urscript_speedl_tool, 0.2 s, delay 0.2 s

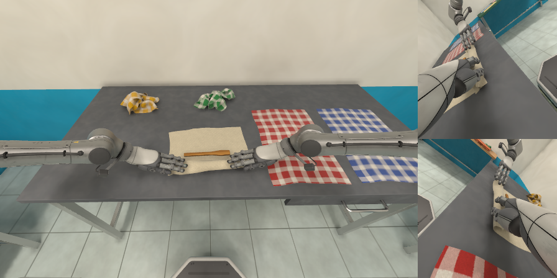R 191 583 352, -11 99 1, -99 -11 8, 40, tips 30 104 101, 29 155 104, 5 166 109, -19 156 105. L -201 583 333, 11 99 1, -99 11 -10, 39, tips 30 -105 101, 29 -155 104, 5 -166 111, -19 -156 105. Base. Head 0 48. Camera 1387, 0 75 67, 100 0 0

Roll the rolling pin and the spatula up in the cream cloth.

speedl(in_tool([0.020, -0.002, 0.001, 0.00, 0.00, 0.00]), a=5) # right
rq_move(159) # right
set_thumb([0.000, 0.000, 0.000]) # right
set_index([0.000, 0.000, 0.000]) # right
set_middle([0.000, 0.000, 0.000]) # right
set_ring([0.000, 0.000, 0.000]) # right
speedl(in_tool([0.019, 0.003, 0.001, 0.00, 0.00, 0.00]), a=5) # left
rq_move(160) # left
set_thumb([0.000, 0.000, 0.000]) # left
set_index([0.000, 0.000, 0.000]) # left
set_middle([-0.003, 0.000, -0.006]) # left
set_ring([0.000, 0.000, 0.000]) # left
set_base([0.000, 0.000, 0.00])
set_head([0.00, 0.00])
